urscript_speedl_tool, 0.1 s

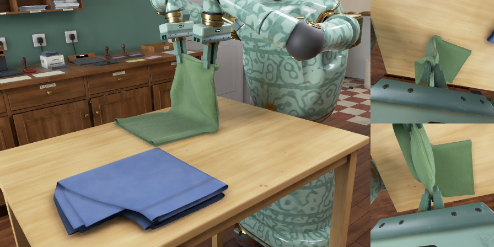R -21 193 1177, 10 99 -14, -81 0 -59, 8. L 64 192 1066, -10 99 13, -81 0 -58, 10. Base. Camera 406, -2 34 94, 100 5 0

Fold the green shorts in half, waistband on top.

speedl(in_tool([-0.008, 0.056, 0.037, 0.00, 0.00, 0.00]), a=5) # right
rq_move(242) # right
speedl(in_tool([0.008, 0.060, 0.042, 0.03, -0.03, -0.05]), a=5) # left
rq_move(243) # left
set_base([0.000, 0.000, 0.00])
